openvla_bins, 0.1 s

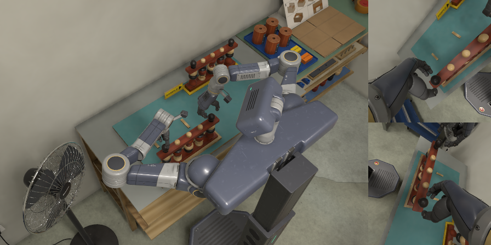R 130 -50 1730, 31 43 85, -87 48 7, 43, tips 15 18 125, 24 76 125, 6 76 125, -10 40 66, -22 39 60. L -87 88 1631, 16 78 60, 45 49 -75, 44, tips 15 -17 125, 23 -76 125, 6 -76 126, -10 -40 66, -21 -39 60. Base. Camera 1650, 1 -57 -82

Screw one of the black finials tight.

128 130 130 128 108 99 115 128 128 128 128 128 128 128 128 128 128 128 128 128 128 128 128 130 130 128 108 99 117 128 128 128 128 128 128 128 128 128 128 128 128 128 128 128 128 128 128
